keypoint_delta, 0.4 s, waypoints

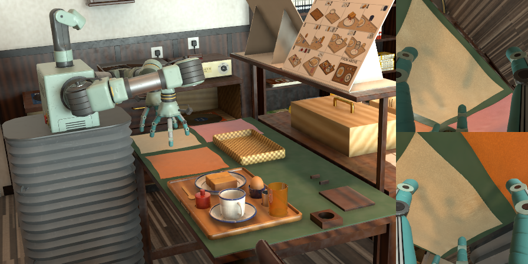R -153 657 2058, -4 100 1, -82 -2 -58, 142, tips 0 -82 146, 71 41 146, -71 41 146. L -212 658 2242, 3 100 -1, -9 1 100, 142, tips 0 82 147, 71 -41 146, -71 -41 147. Base. Camera 702, -2 30 95, 100 6 0

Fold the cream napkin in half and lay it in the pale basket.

R496503503488501510529499463t500500500i500501500m500500500 L504503498459492506522508518t500500500i500500500m500500500 B500500500
